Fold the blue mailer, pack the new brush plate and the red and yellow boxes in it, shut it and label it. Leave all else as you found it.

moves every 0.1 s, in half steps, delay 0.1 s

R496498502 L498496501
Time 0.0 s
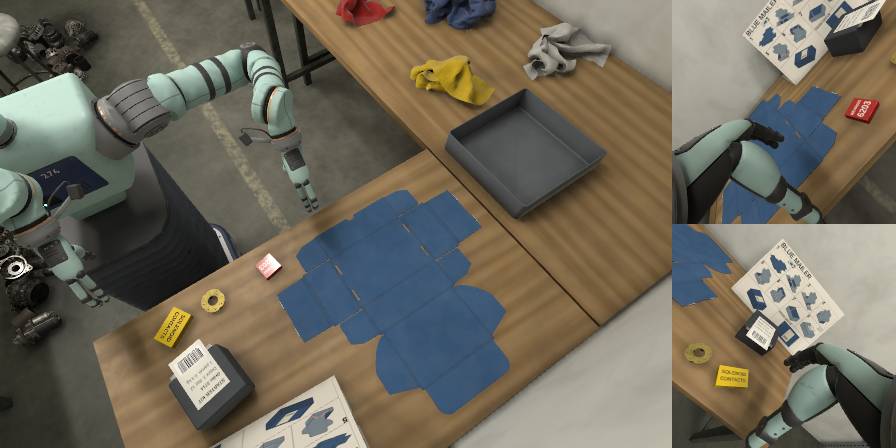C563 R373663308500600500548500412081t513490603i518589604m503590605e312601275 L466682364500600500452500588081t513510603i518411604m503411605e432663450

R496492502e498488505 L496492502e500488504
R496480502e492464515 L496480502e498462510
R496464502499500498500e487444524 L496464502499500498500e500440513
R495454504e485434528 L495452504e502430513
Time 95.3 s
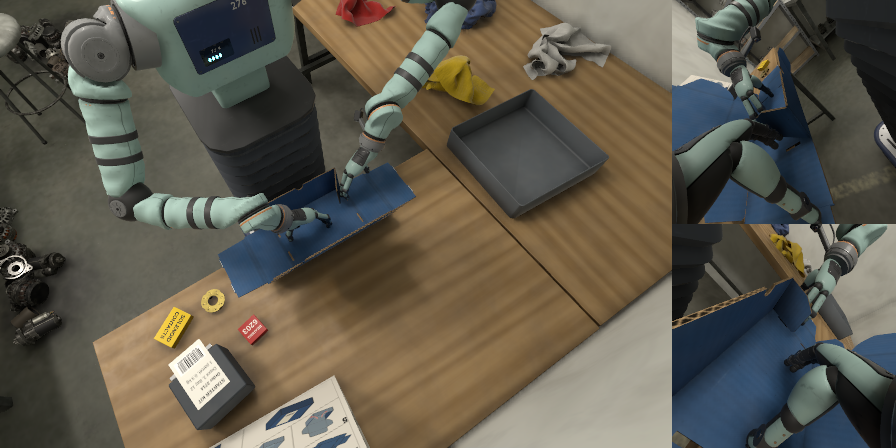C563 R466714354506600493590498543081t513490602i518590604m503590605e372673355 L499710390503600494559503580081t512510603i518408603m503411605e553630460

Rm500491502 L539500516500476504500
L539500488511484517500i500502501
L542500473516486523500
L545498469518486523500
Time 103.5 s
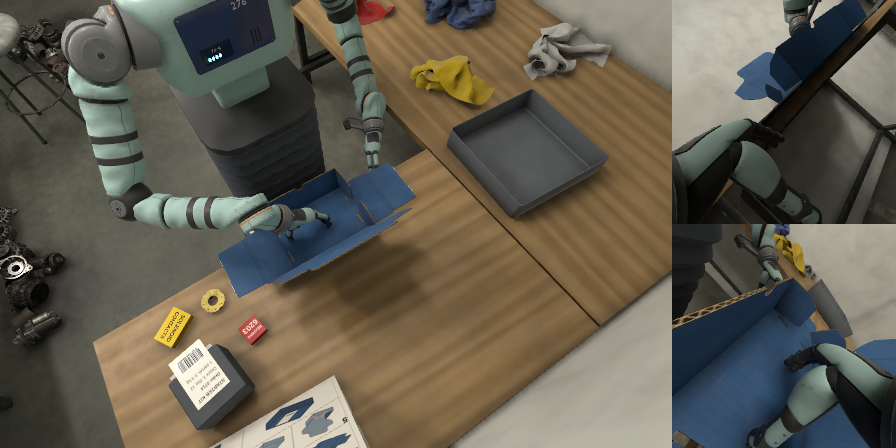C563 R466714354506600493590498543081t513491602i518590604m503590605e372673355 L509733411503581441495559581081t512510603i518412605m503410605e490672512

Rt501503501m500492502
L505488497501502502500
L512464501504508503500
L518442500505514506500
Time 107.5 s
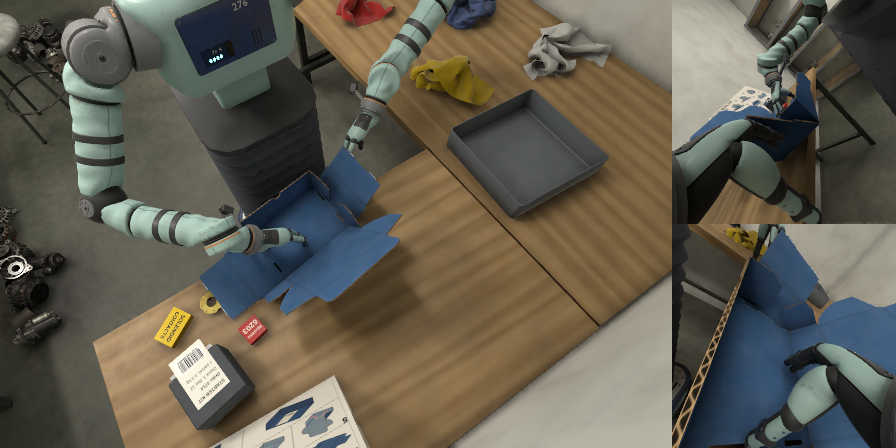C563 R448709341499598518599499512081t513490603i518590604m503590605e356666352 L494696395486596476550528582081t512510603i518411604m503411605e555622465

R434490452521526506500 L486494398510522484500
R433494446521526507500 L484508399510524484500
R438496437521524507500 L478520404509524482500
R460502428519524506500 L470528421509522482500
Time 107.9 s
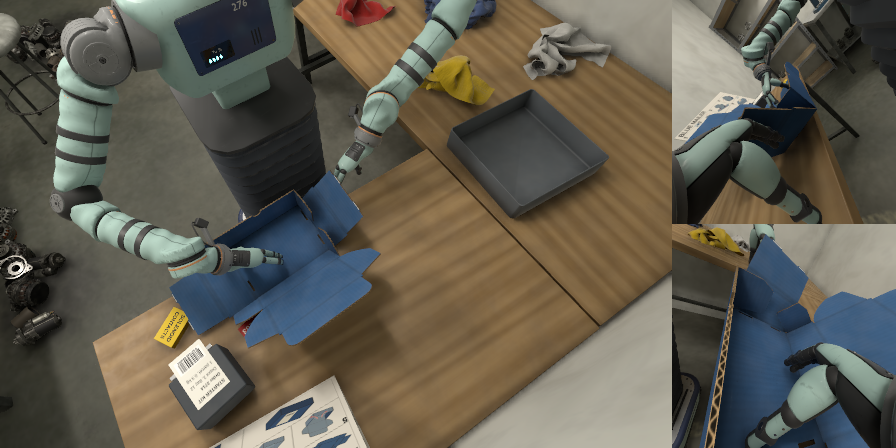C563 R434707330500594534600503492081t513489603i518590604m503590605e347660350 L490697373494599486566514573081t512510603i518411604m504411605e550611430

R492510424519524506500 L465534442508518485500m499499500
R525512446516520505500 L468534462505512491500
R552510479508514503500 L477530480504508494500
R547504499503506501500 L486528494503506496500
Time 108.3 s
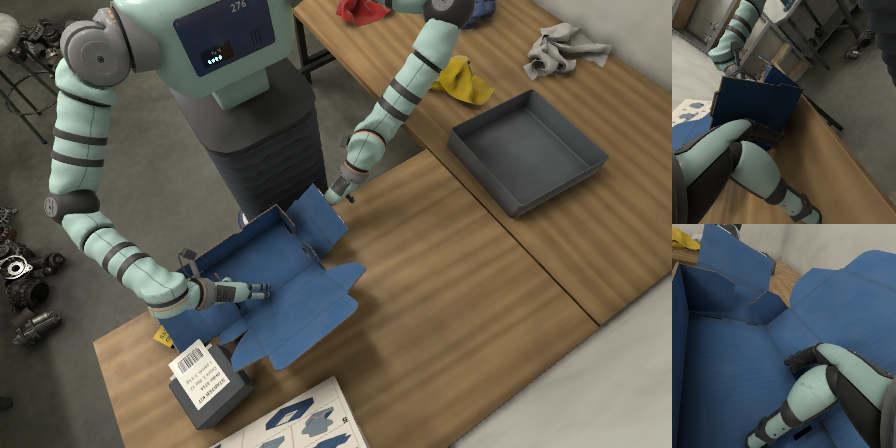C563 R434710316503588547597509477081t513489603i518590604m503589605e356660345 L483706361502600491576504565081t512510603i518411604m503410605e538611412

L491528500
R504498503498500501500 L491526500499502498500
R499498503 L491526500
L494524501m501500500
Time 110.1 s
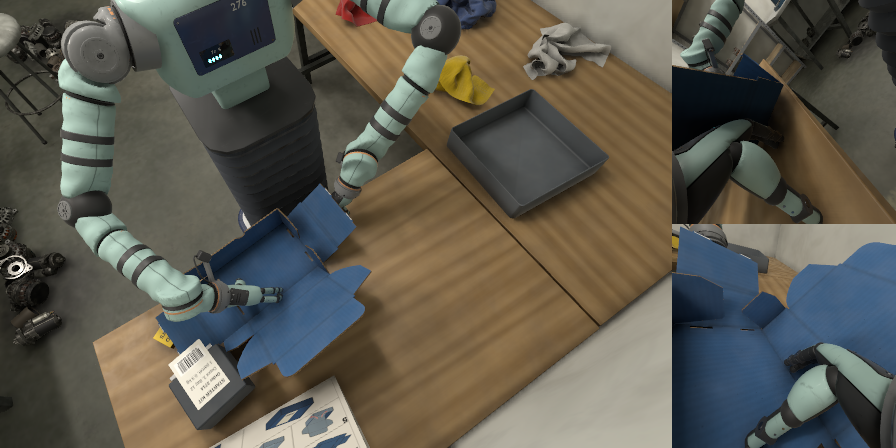C563 R439710317503588547596510475081t513489603i518590604m503590605e358660345 L481715360503600491578503563081t513511603i518411604m504410606e537622413

L499512503t502498500e510550530
Le511564541
Le507580550
Lt502497501e498592559
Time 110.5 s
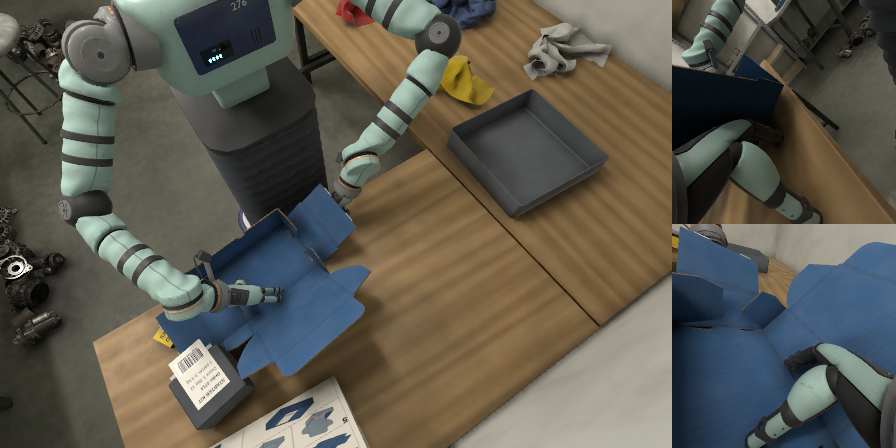C563 R439710317503588547596510475081t513489603i518590604m503590605e358660345 L481715360503600491578504563081t513511602i518411604m503411606e541634423

Lm500499500e485598561
L499512503503500496500t502496501e472602561
Lt502495501e457604557
Le441604556
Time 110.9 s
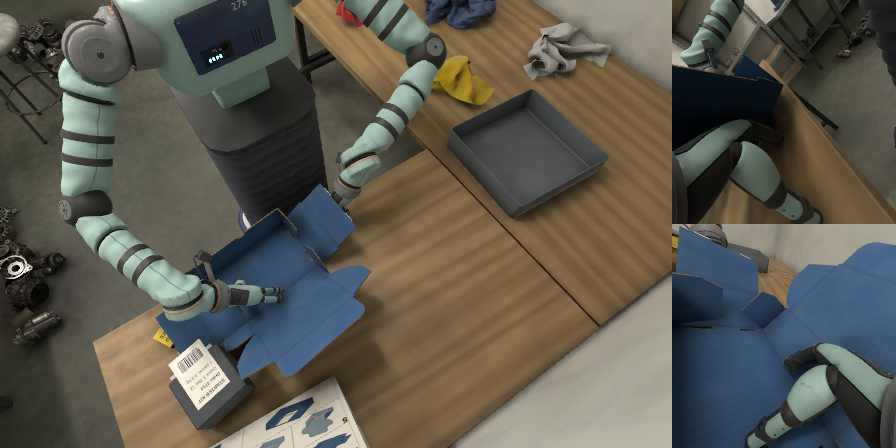C563 R439710317503588547596510475081t513489603i518590604m503590605e358660345 L481715360504600491578503563081t513511603i518411604m503411605e536655436

Lt502494501e424600549
Le415590540
L499512503502500499500m501499501e440556523
Lt502496500e473522509
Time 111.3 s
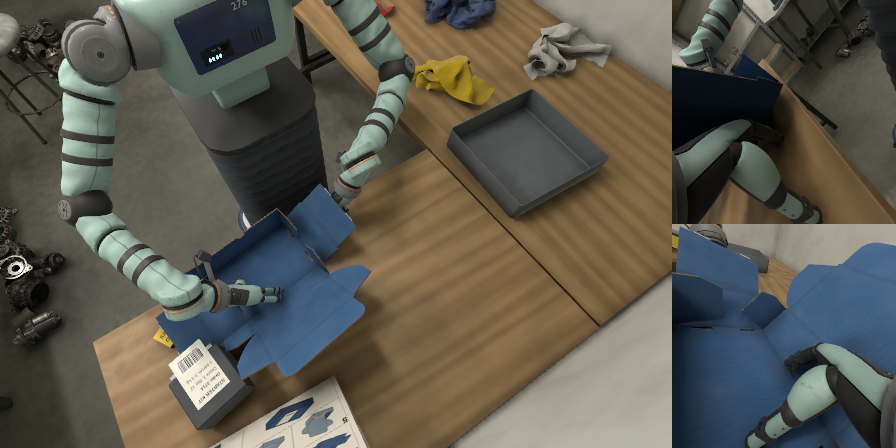C563 R439710317503588547596510475081t513489603i518590604m503590605e358660345 L481715360504600492578502563081t513509603i518411604m503410605e522672444

L501512502t502497500
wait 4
Lm501500500
hold
hold
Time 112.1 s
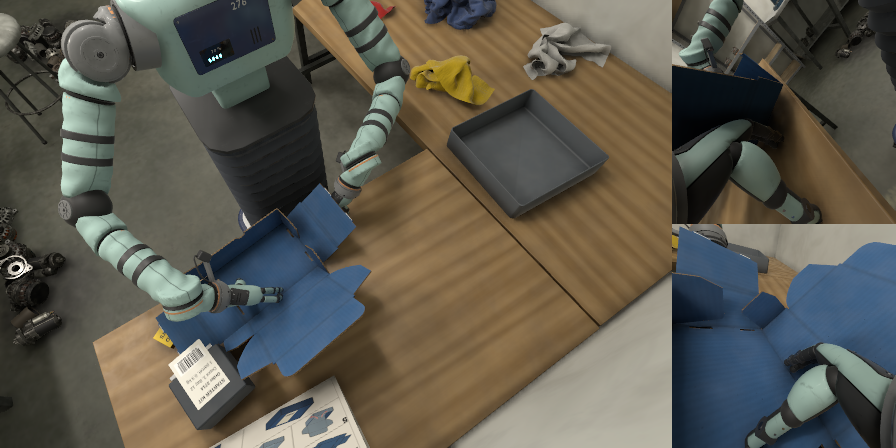C563 R439710317503588547596510475081t513489603i518590604m503590605e358660345 L481715360504600492578502563081t513509602i518411604m503410605e521672445

hold
Lt501497501m502501501
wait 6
Lt500497500
hold
L502506504
L503496505
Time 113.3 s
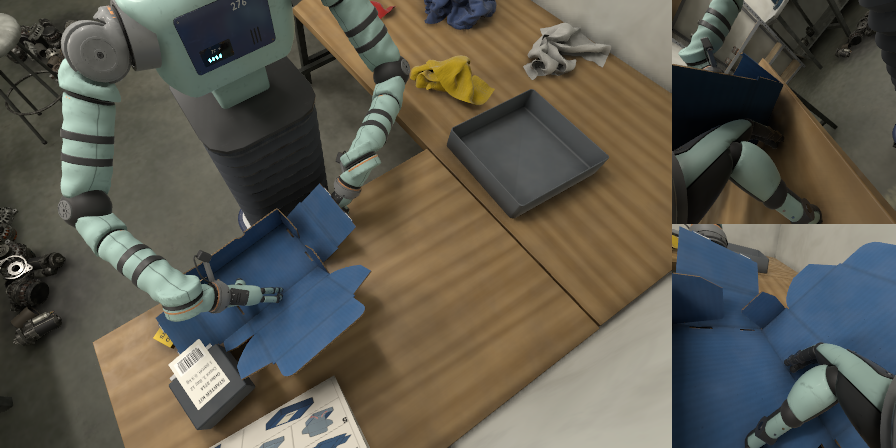C563 R439710317503588547596510475081t513489603i518590604m503590605e358660345 L481715360504600492578502563081t513509602i518411604m503409605e521672445

R499488503 L508488507m502502501
R498474505e493498499 L514482511t500500501m500502501
R495466509 L521478516t499503501m499500500
R495462509 L528480522
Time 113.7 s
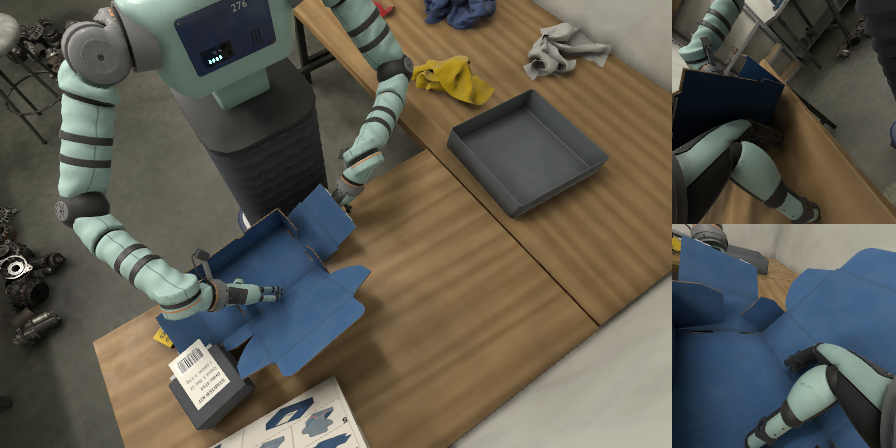C563 R438706317503588547596510475081t513489603i518590604m503590605e356659344 L484712362504600492578502563081t513508603i518411604m505411606e525671447

R495460509 L529480523t500502500m499499499
R497460508 L530480521
R496450506 L526472516
R496434506t500501500i500498501m500499500 L520460513
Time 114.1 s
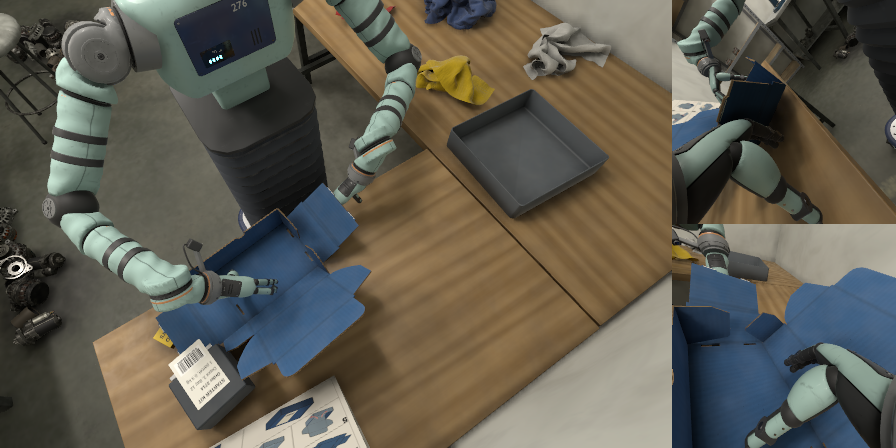C563 R437696318503588547596510475081t513489603i518590604m503590605e353655342 L490707366504600492578502563081t513510603i518411604m504410605e530668451

R495430512499504503500t500502501 L513442509
R489434519496508506500t500501500i500497501 L509422509e528468493
R485454523493512508500t499504501i501500500m500499500 L503412505e528464484
R482478527492516511500t500509502i500498501m500497501 L494410501e527460473
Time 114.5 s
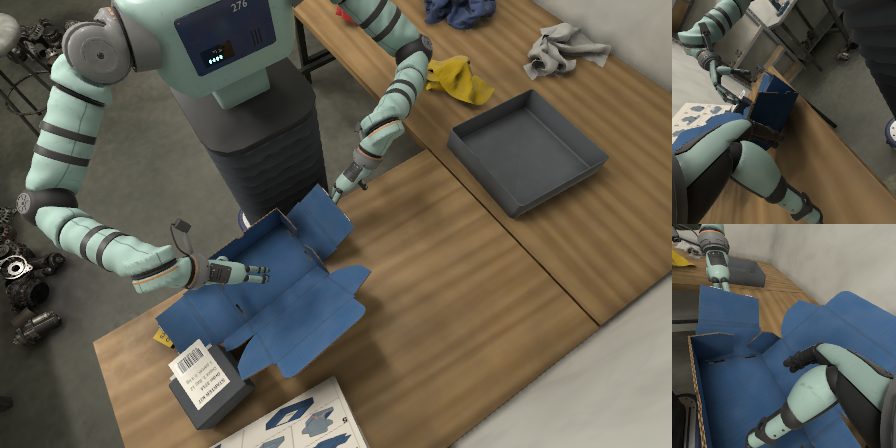C563 R435683322502590543594513469081t513491604i518587605m503589605e347647340 L492691367504600492578502563081t513510603i518411604m504410605e536661450

R480496528490518512500t500505501i500497500m500497500 L475418490500498500500
R481502525490518512500t500507501i500495501m500498500 L454430478
R481504525491516513500t500515502i500490502m500495501 L447444475500498500500
R482502527489516514500t500501499i500500499m500495500 L451458477501498502500
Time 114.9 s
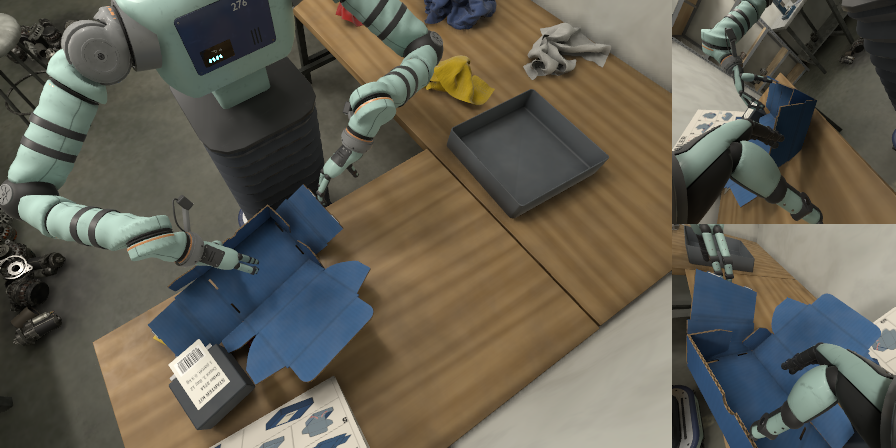C563 R431684327498593536588519455068t513501606i518578607m503585605e341643342 L484676363505600492577501564081t513510603i518411604m504410605e538654439

R482502527488518512500t500499499i500499498 L469472486
R483502528488518512500t500496498m500496499 L488488497
R483502528490518512500t500501499i500498498m500495500e494500505 Li499499500
R483502528491518513500t500503500i500501499m500495500
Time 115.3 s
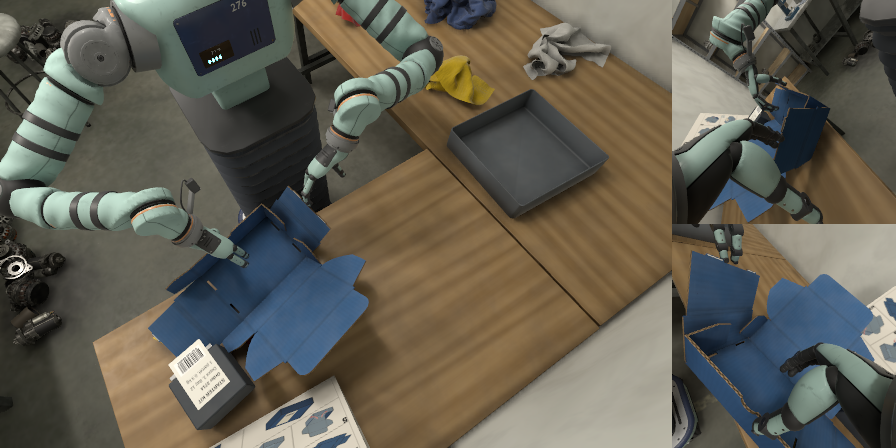C563 R427685332494596528578522442064t513502604i518576606m503579605e338641343 L480673361504600493577501564081t513510603i518411604m504410605e537652434

R483502528489516514500t500505500i500497500m500495500
R482502527489516514500i500499500m500499500
R482504527489518514500t500513500i500492500m500497500
R482504527488518512500t499502500i500499500m500497500
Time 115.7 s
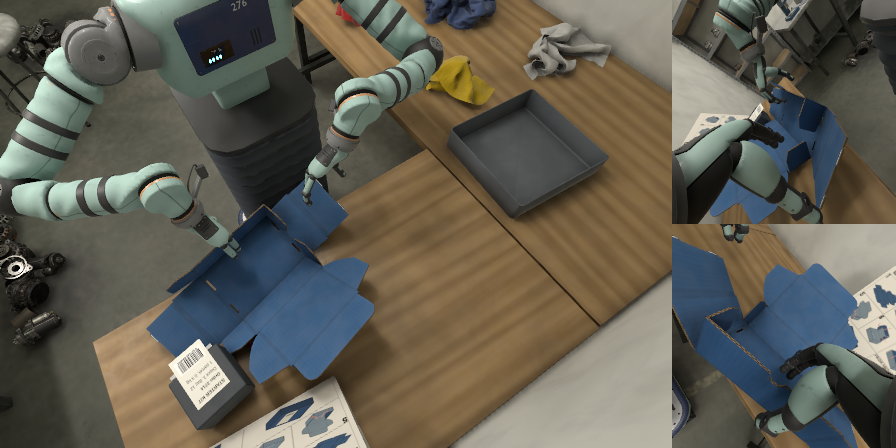C563 R423686338487597522567525430054t513508604i518573606m504575605e338641343 L480673361504600493577502564081t513510603i517412605m504410605e537652434

R488500521493512508500t499501500i500497500m500495500
Rt500510499i500493500m500495500
R499498503499502503500t501523496i500485498m500493499 L501496502
Rt500502500i500499500m500498500
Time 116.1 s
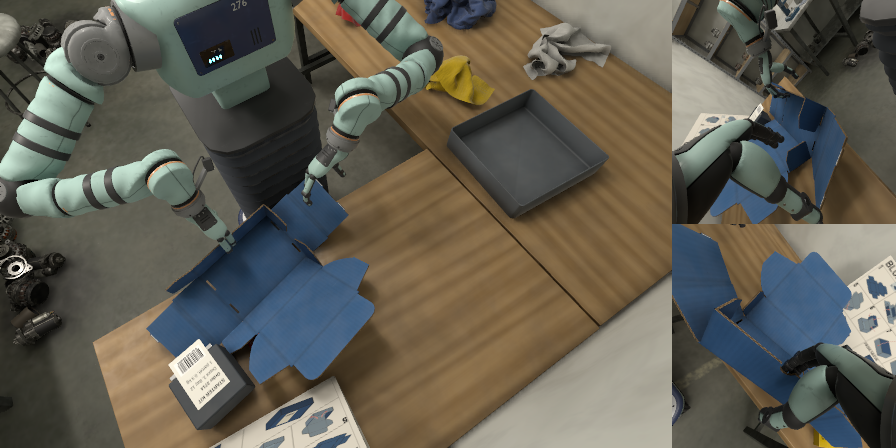C563 R421687340484597519562524425035t513519604i518564605m504569605e339641342 L480673361504600493577502564081t513510603i517412605m504410605e537652434

Rt500489501i500506500m500501500
hold
Ri500503500
hold
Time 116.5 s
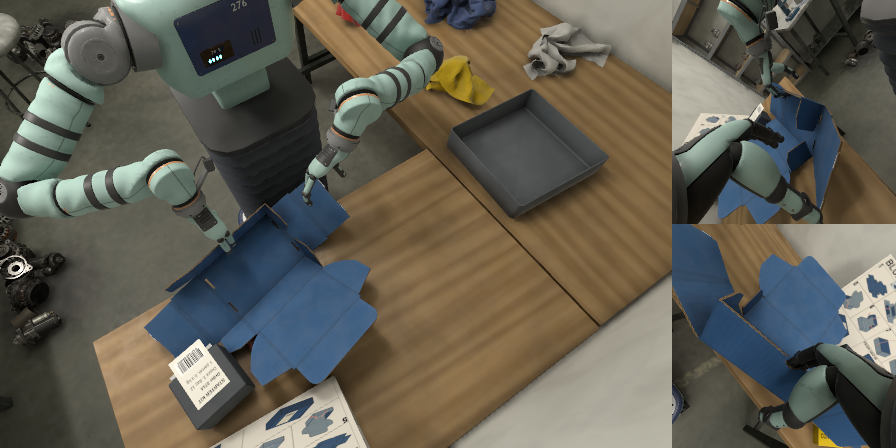C563 R421687340484597519561525425047t513510605i518570605m504569605e339641342 L480673361504600493577502564081t513510603i517412605m504410605e537652434

L499496507
hold
L500498504
hold
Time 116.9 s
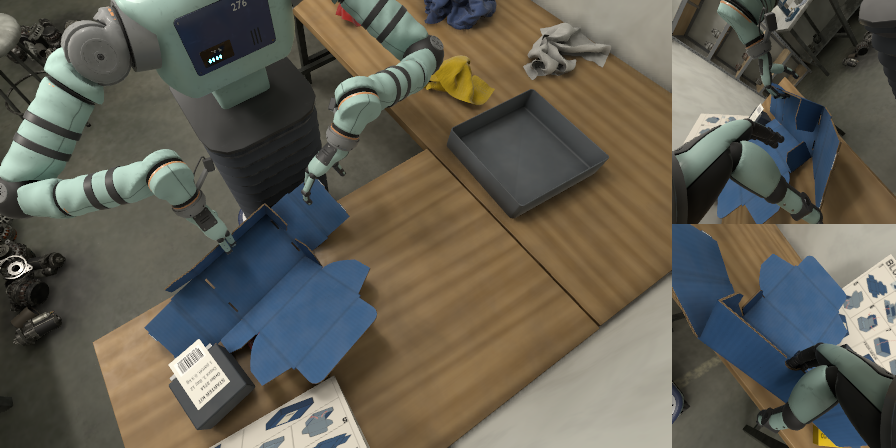C563 R421687340484597519561525425048t513509605i518570605m504569605e339641342 L480673362504600492577502564081t513510603i517412605m504410605e537652434

hold
R500498500500496500500t500504500i500497500m500497500
R502498499t500506500i500495500m500495500
R502498499500496500500i500495500
R503498496499494498500t500505500i500495500m500495500
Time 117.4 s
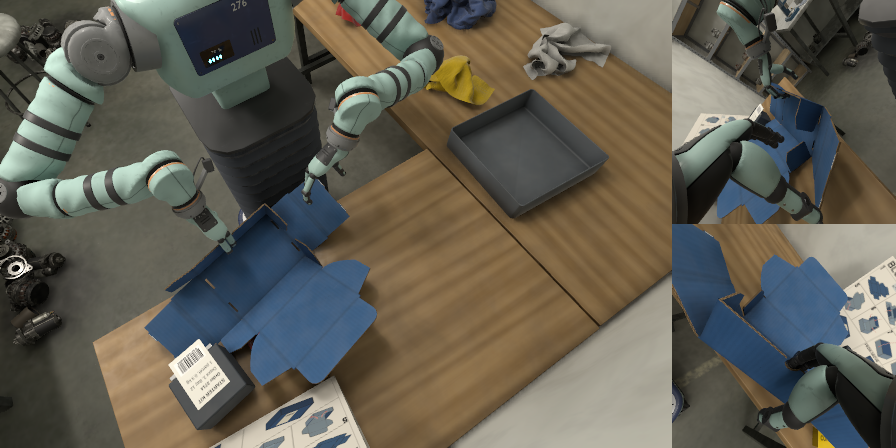C563 R421687339484597519563525426041t513513605i518566605m504566605e339641342 L480673362504600493577502564081t513510603i517412605m504410605e537652434

R503496496499494498500t500504500i500495500m500495500
R501496497500496500500t500504500i500495500m500496500
R501498497500496500500t500505500i500495500m500495500
R502498499500494500500t500505500i500495500m500495500
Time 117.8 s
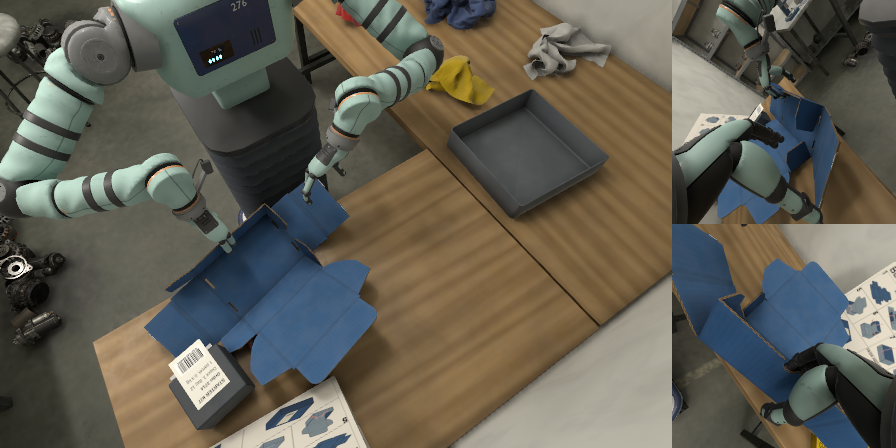C563 R422687338484597518566524429031t513517605i518560605m504561605e339641342 L480673362504600493577502564081t513510603i517412605m504410605e537652434

R502498499500494500500t500505500i500494500m500495500
R503498496500496500500t500505500i500494500m500495500
R503498496500496500500t500505500i500494500m500495500
R501498497500494500500t500505500i500494500m500495500
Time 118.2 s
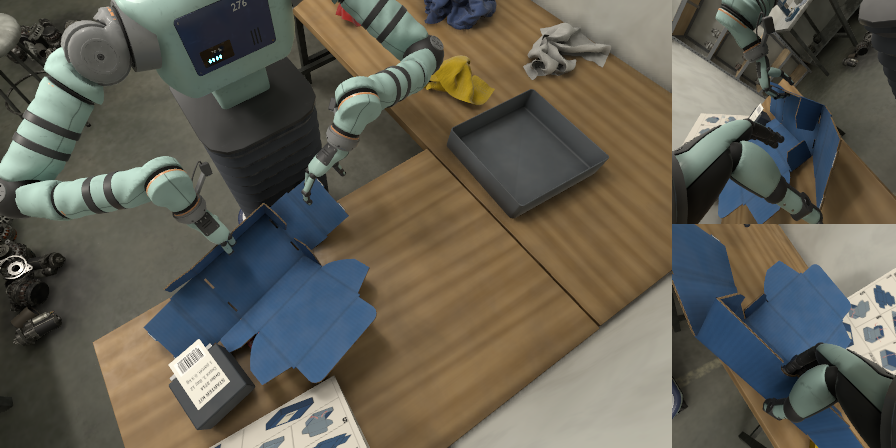C563 R422687337483597518569525432019t513523605i518554606m504555605e339641342 L480673362504600493577502564081t513510603i517412605m504410605e537652434

R501498497499494498500t500506500i500494500m500495500
R502498499499496498500t500506500i500493500m500495500
Rt500506500i500493500m500495500
Rt499506499i500494499m500495500
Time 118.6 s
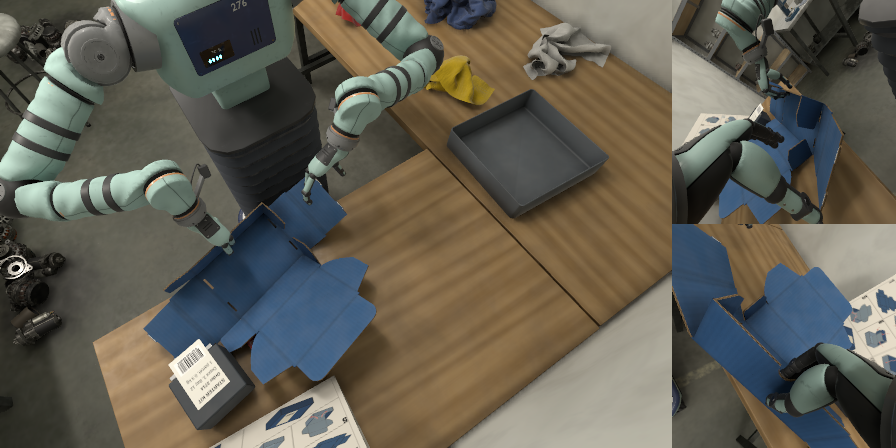C563 R423687336483597517572524434006t513530605i518547606m504549605e339641342 L480673362504600493577502564081t513510603i517412605m504410605e537652434

Rt499506500m500495500
Rt500501499
Rt501510496i499492497m500498498
Rt502519491i499486494m500496496
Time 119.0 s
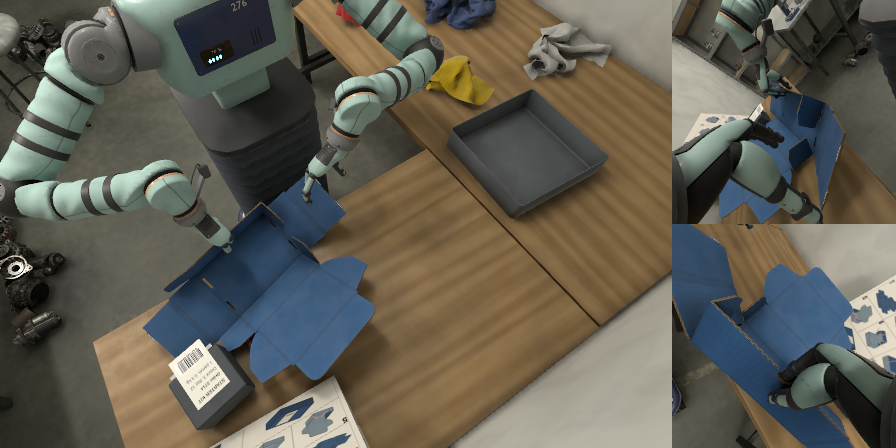C563 R423687336483597517571524434000t513532605i518544606m504545606e339641342 L480673362504600493577502564081t513510603i517412605m504410605e537652434

Rt503525488i498482492m500494496
hold
hold
hold
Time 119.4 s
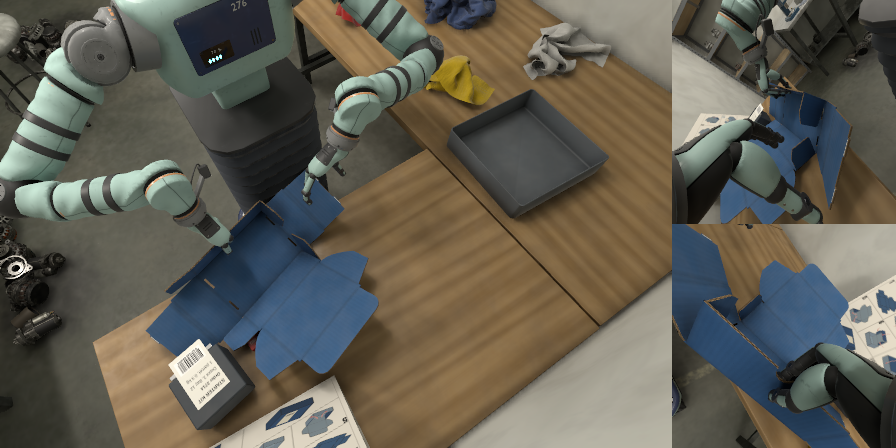C563 R423687336483597517571524434000t513534604i519543606m503545604e339641342 L480673362504600493577502564081t513510603i517412605m504410605e537652434

R498504510497498499500
R496510520494498496500
R498512528495500494500
R502512532494500492500
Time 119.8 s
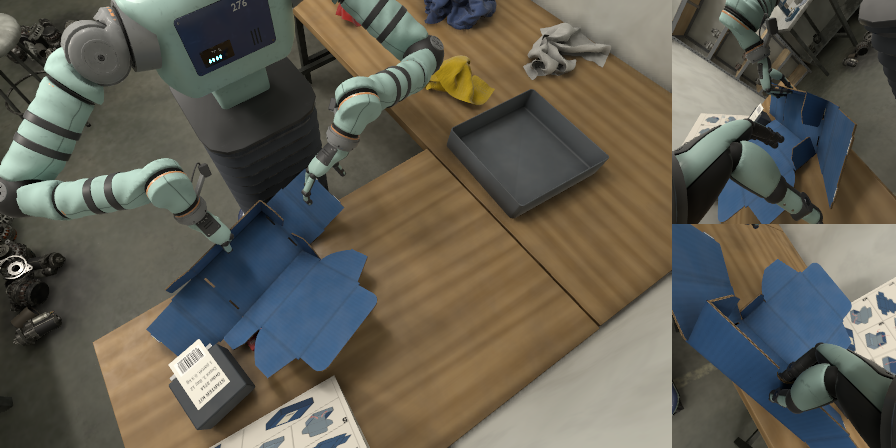C563 R422689339485598514572521434000t513534604i518543606m503545604e337643345 L480673362504600493577502564081t513510603i517412605m504410605e537652434

R507514532494498492500
R510514533495500494500
R513514536495502494500
R516516537493502495500
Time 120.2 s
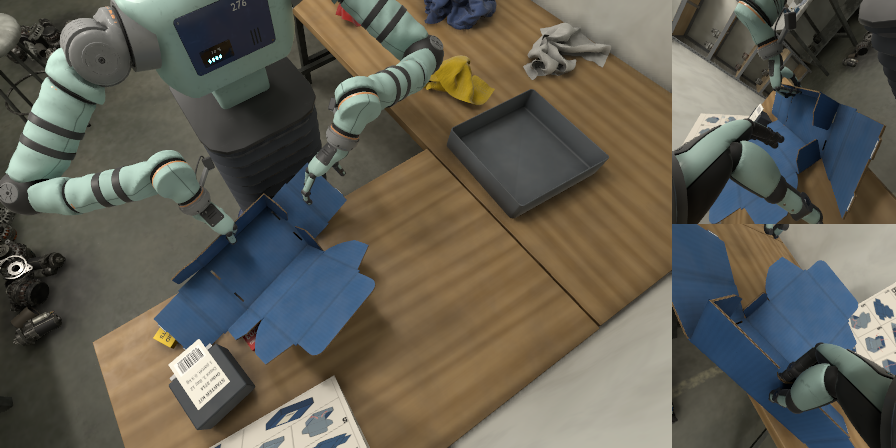C563 R424693345490599510573514433000t513534604i518543606m503545604e337650349 L480673362504600493577502564081t513510603i517412605m504410605e537652434

R521514539494504496500
R524510540496508495500
R530506539498510496500
R535504539499510498500
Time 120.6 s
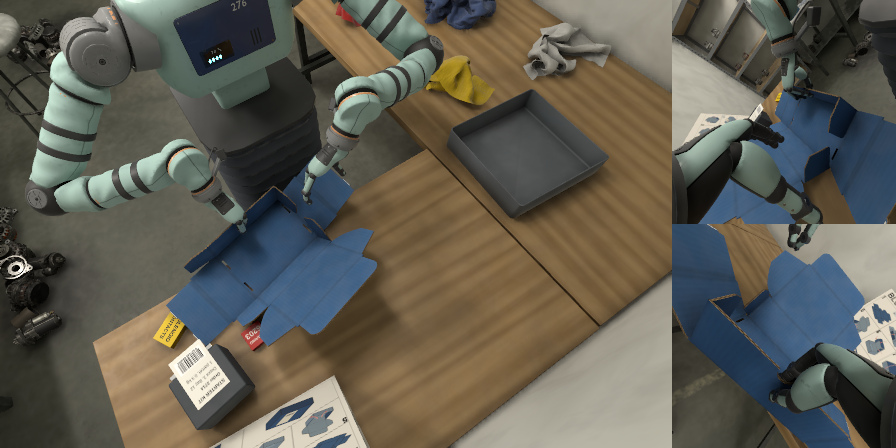C563 R429696353494600506570508429000t513534604i518543606m503545604e344661353 L480673362504600493577502564081t513510603i517412605m504410605e537652434

R535504536497510499500
R537504535497510499500
R539504534496510497500
R538502533496510497500
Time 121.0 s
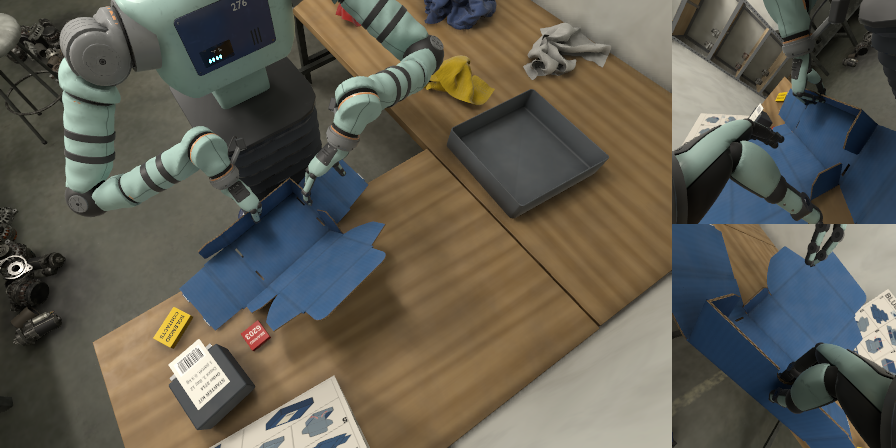C563 R438698361496600505564506424000t513534604i518543606m503545604e355672360 L480673362504600493577502564081t513510603i517412605m504410605e537652434

R537502531499510498500
R537504531499510498500t504523489i497482491
R536508529496510497500
R536510527494508496500
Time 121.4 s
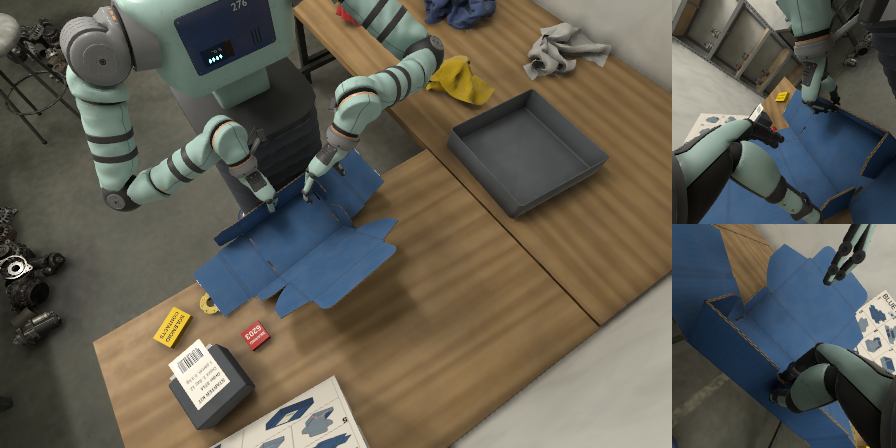C563 R446699367498600504558504419000t513533604i519543606m503545604e367680368 L480673362504600493577502564081t513510603i517412605m504410605e537652434

R533510526494508496500e536514518 L499496503
R529510523496508495500
R526512521496506495500
R522512518496504495500
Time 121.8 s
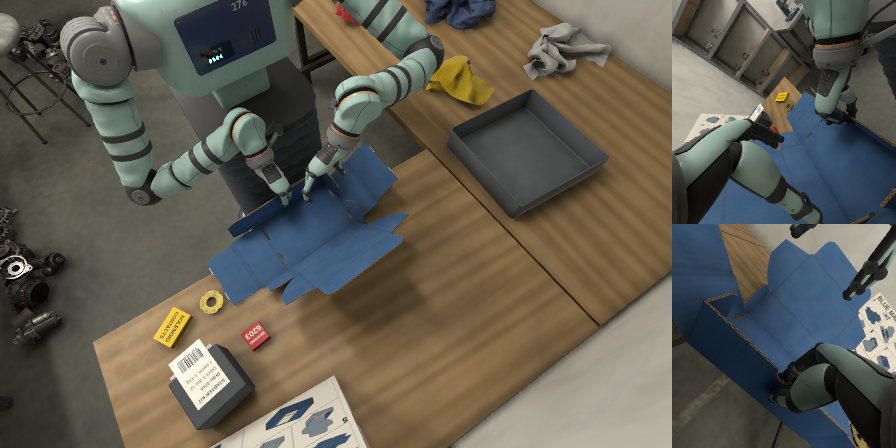C563 R454702372501600499553499415000t513533604i519542606m503545604e374683372 L480672362504600492577502564081t513510603i517412605m504410605e538652434

R517512516494504496500
R513512514
R506506508497502499500
R502500504499500498500
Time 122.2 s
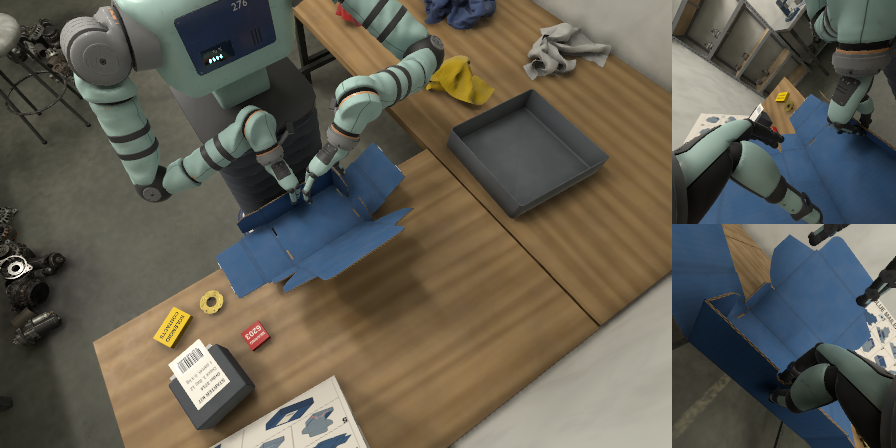C563 R458705375502600496551495414000t513533604i519542606m503544604e377683374 L480672362504600492577502564081t513510603i517412605m504410605e538652434

R498498501 L498498501
hold
hold
hold
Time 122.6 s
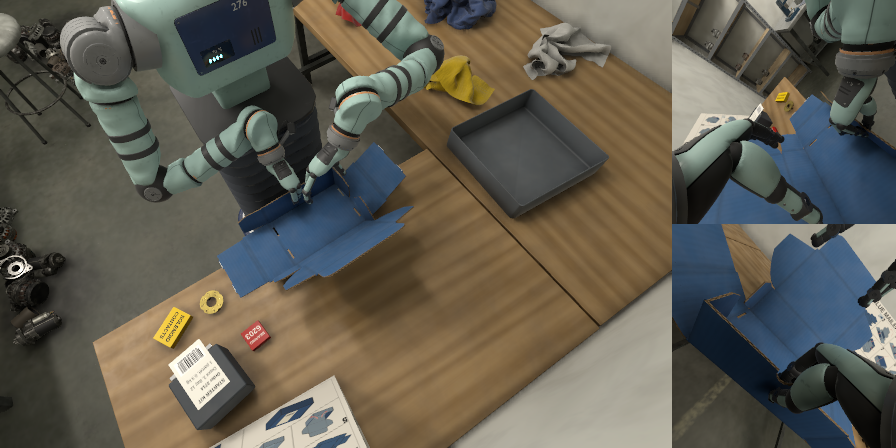C563 R458705375503600495551494414000t513533604i519542606m503544604e377683374 L480673362504600492577502564081t513510603i517412605m504410605e538652434

R501498497 L499534503499498498500
R502498495 L499572503e474550528
R504498494 L499590503500498500500
R504498494 L499594503
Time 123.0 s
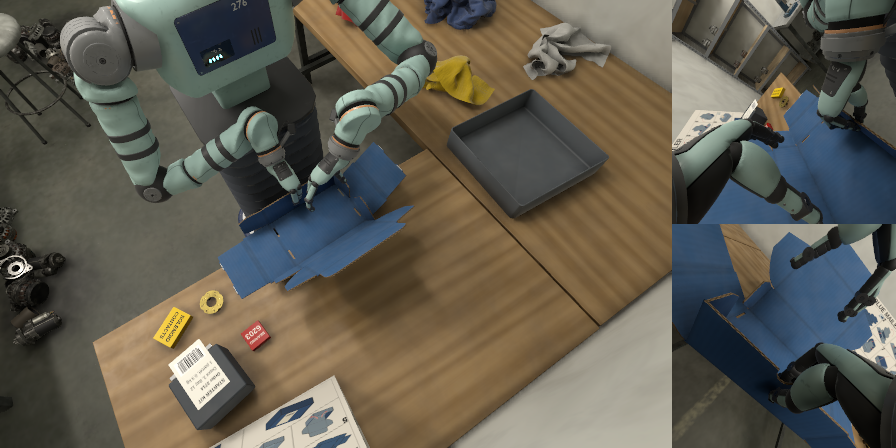C563 R459705374503600496551495414000t513533604i519542606m503544604e377683373 L481686362504600493576501565081t513510603i517412605m504410605e533660439

R503498496 L499588503500498500500
L501578502
L499562503499498498500
L499546503
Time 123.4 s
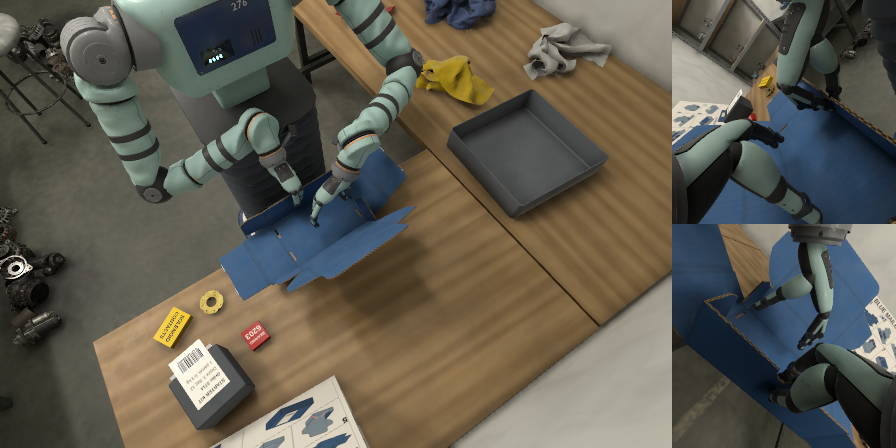C563 R459705374503600496551495414000t513533604i519542606m503544604e377683373 L481704362505600493575501566081t513510603i517412605m504410605e527668445

L499534503e481518511
L498530501
L498528501
Rt505524488 L498526501
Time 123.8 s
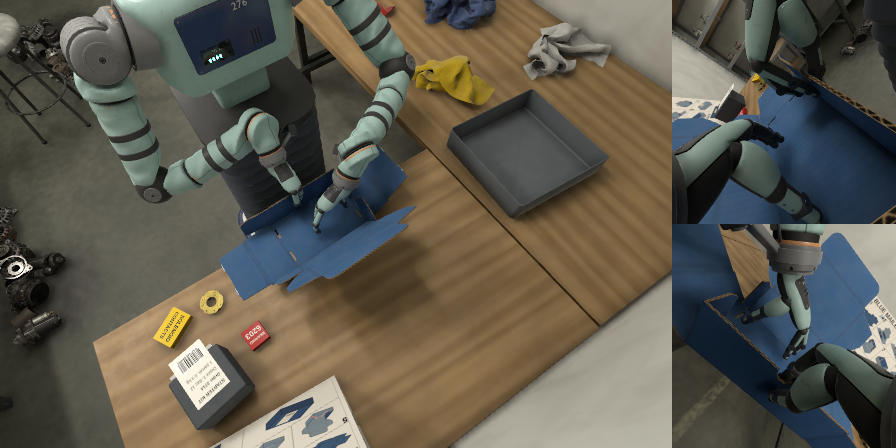C563 R459705374503600495551495414000t513533604i519542606m503544604e377683373 L481712362505600493575501566081t513510603i517412605m504410605e524671447

L498520501
L499516503
L499516503i501499500
hold
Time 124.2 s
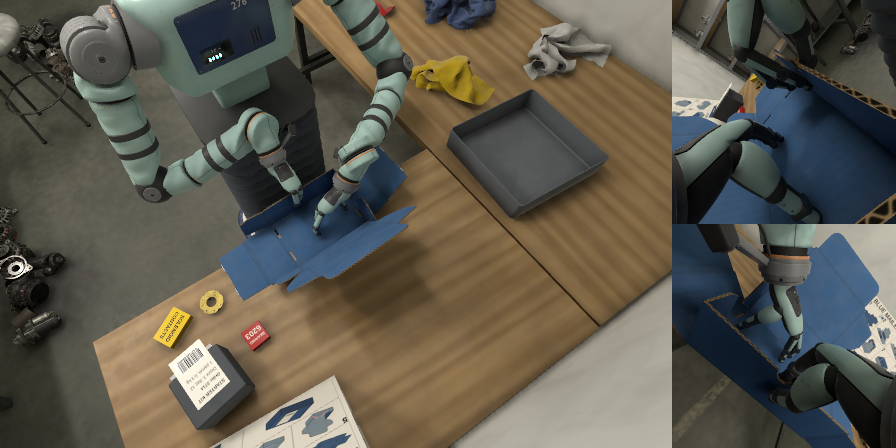C563 R459705374503600495551494414000t513533604i519542606m503545604e377682372 L480714362504600491575503567081t512511603i517412604m503411604e523672447

Ri497481490
Li501499500m501499502
hold
hold
R501498497 L501514502504500498500t502498501
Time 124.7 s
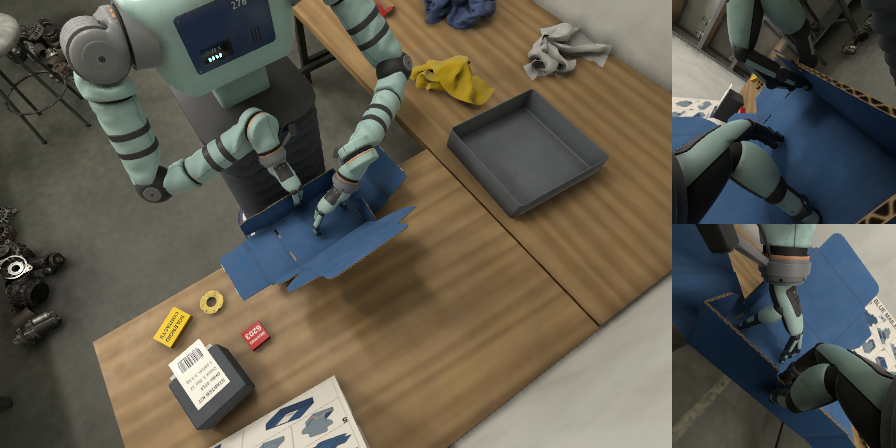C563 R459705374503600495551494414000t513533604i518542605m503545604e377683373 L480714362504599491575503566081t512511603i518411604m503411605e523672448

R500498496 Lm502499502
Ri498482491
Li499500500
L500516500
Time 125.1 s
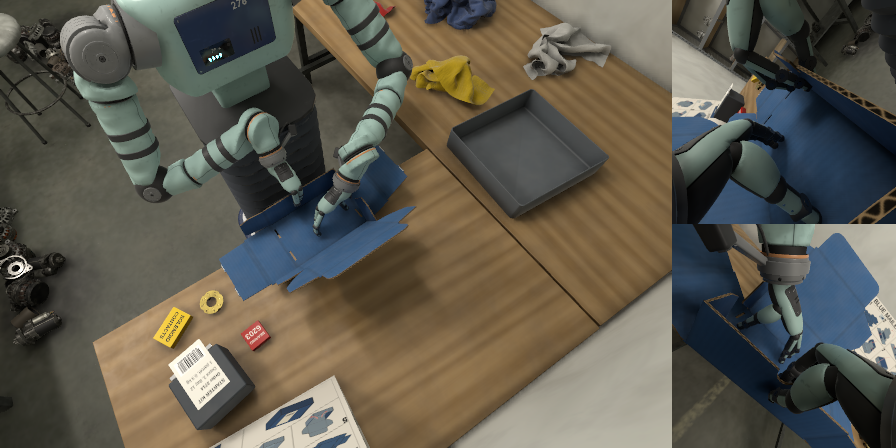C563 R459705374503600495551494414000t513533604i518542606m503545604e377683372 L480714362504599490575504567081t512511603i518411604m503410606e523672448

Lt503498501m502499501
Rt502513495i499491496m501497499
Rt500499500i500499500m500499500
Ri500501500m500501500
Rt500499500i500501500m500502500
Rt500499500i500502500m500503500
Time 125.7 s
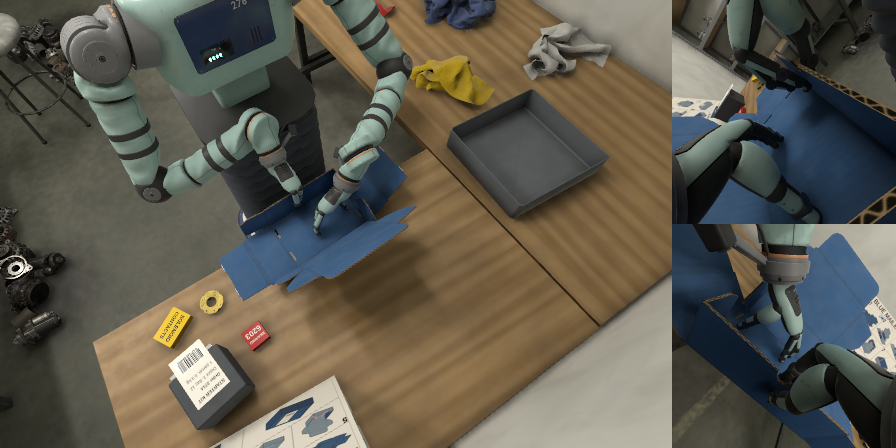C563 R459705374503600495551494414002t512530605i518543606m503546605e377683372 L481714362504599490575504567081t513511603i517411604m504410606e523672448

Rt500498500i500506501m500503500 Lm501499500
Rt501493499i500513500m500508500
Rt501486499i500522498m500513500
Rt500483499i500520498m500517500
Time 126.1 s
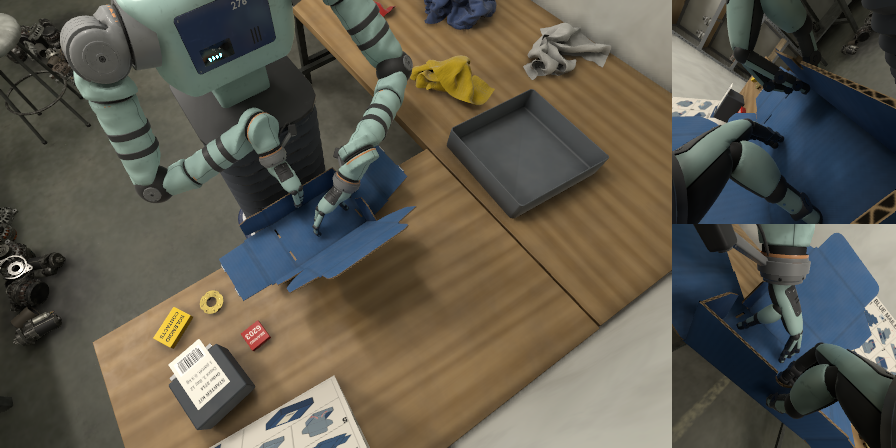C563 R459705373503600495551494414017t513524604i518553606m503554605e377683372 L480714362504599491575503567081t513511603i517411604m503411605e523672448

Rt500485500i500517499m500516500
hold
hold
Lm501498501
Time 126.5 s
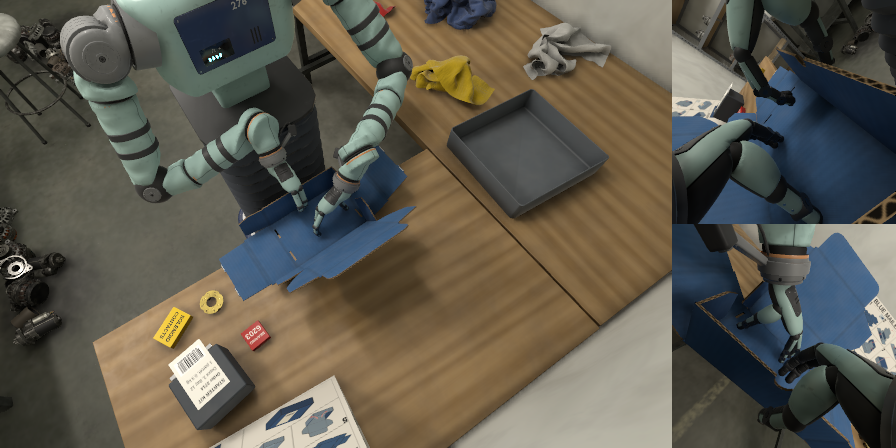C563 R459705373503600495551494414048t513509604i518569605m503569605e377683372 L480714362504599491575503567081t513511603i517411604m503410605e523672447

hold
Lt503497501
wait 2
R499480498t500498500i500503500m500503500e506502504
R497460499e512506514
R498454501t500495500i500505500m500505500e515508522
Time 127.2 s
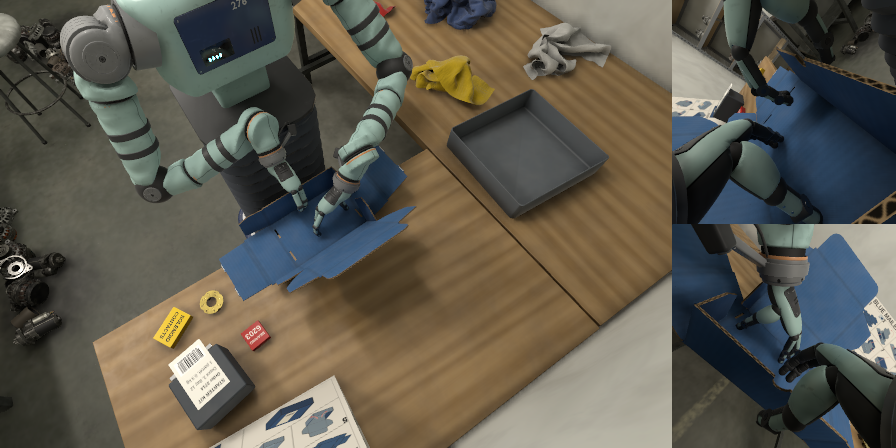C563 R459702374503600495551495414051t513508604i518571605m503571605e378683374 L481714362504599491575503567081t513511603i517411604m504410605e523672447

R496456497t500498500i500502500m500501500e515508522
R491464482t500495500i500504500m500504500e503502505 Lm501498502
R482474464502498499500t500498500i500501500m500502500e485494483
R471488441504494500500t500495500i500504500m500505500e459478449 Lt503497501
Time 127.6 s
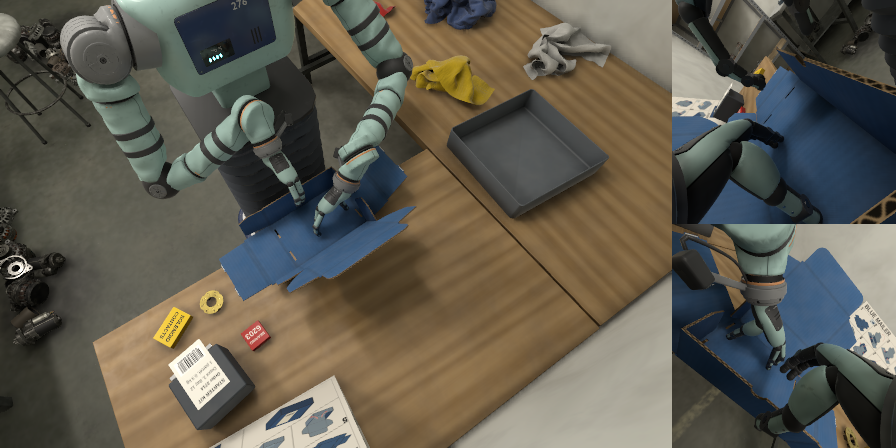C563 R458694371503600496551495414059t513504604i518575605m503575605e378683374 L481714362504599491575503567081t513511603i517411604m503410605e523672447

R462502418506490499500t500499500i500502500m500502500
R459508407508488498500t500496500i500505500m500504500
R457514403510484497500t500498500i500502500m500501500 Lm501499500
R458518405512480497500t500495500i500504500m500504500 Lt503497501
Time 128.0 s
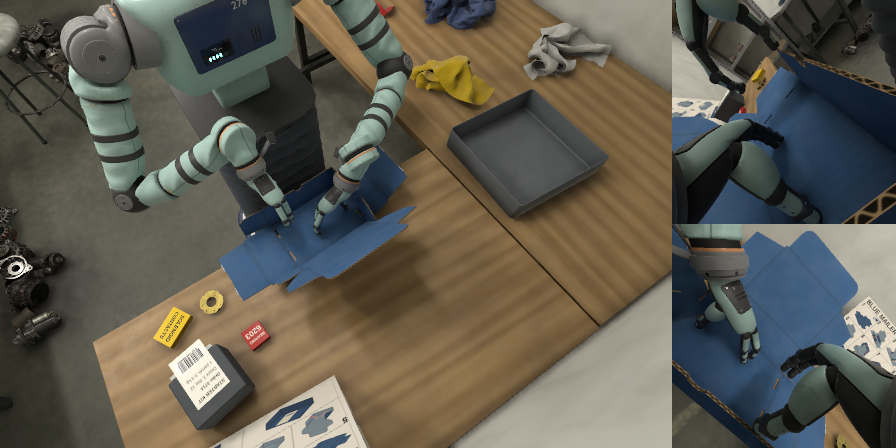C563 R449695354504600502558499419066t513500604i518579605m503579605e361672357 L481714362504599490575504566081t513511603i517411604m504410606e523672448

R459520407513478496500t500498500i500501500m500502500
R460522408517476494500t500496500i500504500m500505500
R460522410519474493500t500498500i500502500m500502500
R468520416519472493500t500496500i500504500m500504500 Lt503496501
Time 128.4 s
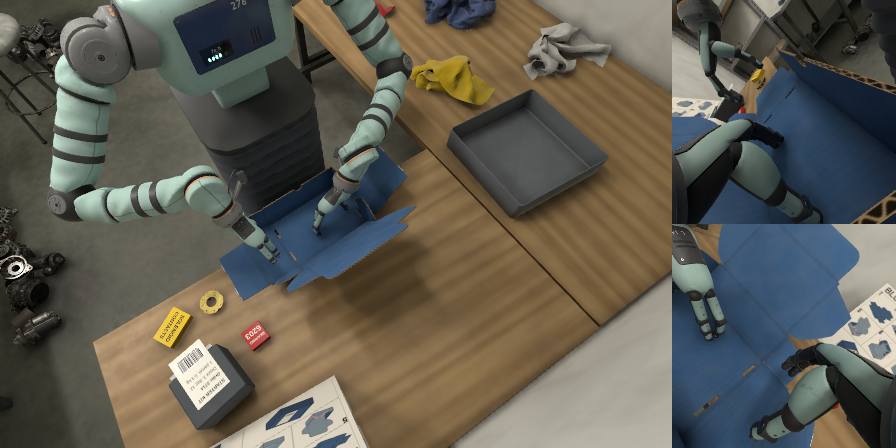C563 R440700334506599514572506431074t513496604i518583605m503583605e345655347 L481714362504599491575503566081t513511603i517411604m504411605e523672448

R478520424519470493500t500498500i500502500m500502500
R494520434517470494500t500497500i500503500m500503500 Lt503495501
R509518446517470494500
R522518463519470493500t500498499i500502499m500503500
